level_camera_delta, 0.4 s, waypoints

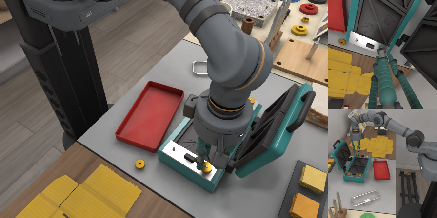R 109 533 292, -1 100 1, 84 0 54, 33. Base. Camera 647, 1 77 64, 100 -1 0

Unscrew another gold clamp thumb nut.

R502500499499504499500 B500500500
